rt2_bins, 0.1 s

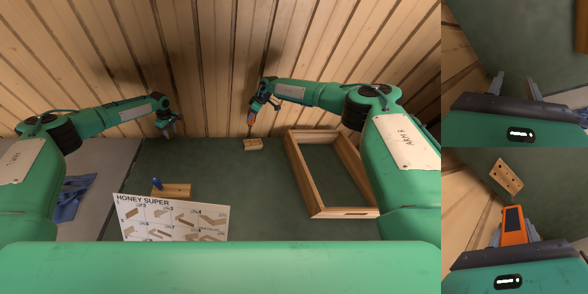R 800 -171 1042, 13 23 -97, -87 50 0, 42. L 726 277 984, -1 1 -100, -86 50 1, 48. Base. Head 0 50. Camera 136 0 1578, 64 0 -77, 0 -100 0

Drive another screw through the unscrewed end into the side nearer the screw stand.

0 128 130 126 129 127 127 181 128 128 128 128 128 128 144 128 128 128 128 128
